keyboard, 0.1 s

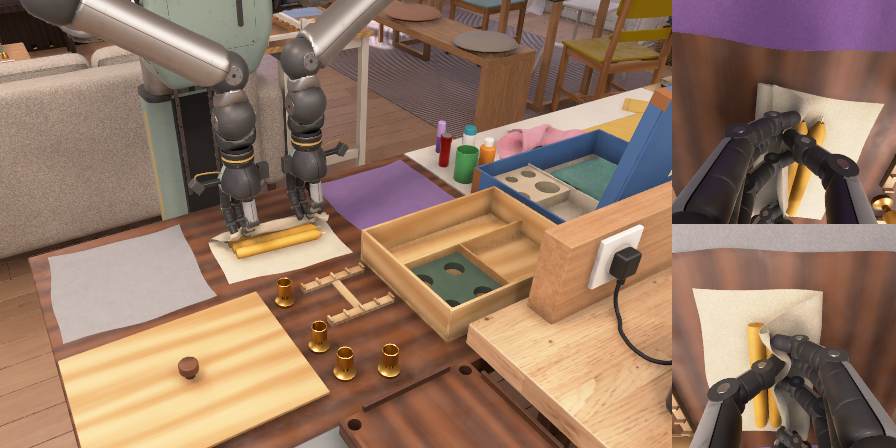R -177 661 987, 1 100 0, -51 1 86, 0, tips 0 -8 144, 23 -3 143, 0 8 148, -23 -7 144. L -56 660 1055, -1 100 -1, 51 0 -86, 0, tips 0 8 145, 23 7 143, 0 -8 149, -23 8 143. Base. Camera 1505, 0 55 84, 100 0 0

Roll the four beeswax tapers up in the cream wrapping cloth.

-
